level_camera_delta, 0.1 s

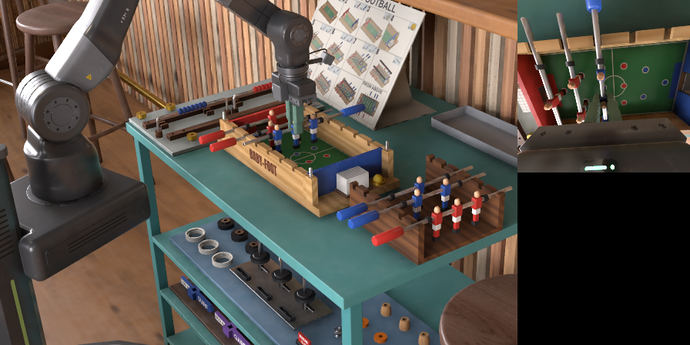R 28 807 1763, 0 100 0, 52 0 -86, 12. Base. Camera 897, -3 46 89, 100 7 0

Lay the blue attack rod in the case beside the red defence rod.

R499503500500500500495 B500500500
